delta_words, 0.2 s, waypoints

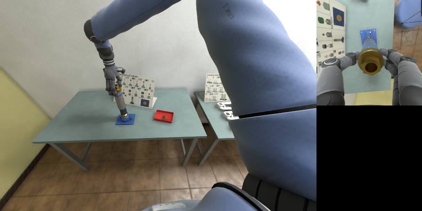R -282 404 614, 0 100 -1, -15 -1 -99, 48, tips 0 -34 176, 15 36 178, -15 37 178. Base. Head -16 41. Camera 704, 0 66 75, 100 0 0

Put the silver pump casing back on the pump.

R down 4 tipaway 0 close 15t500532489i500473492m500472492 B500500500 E501500
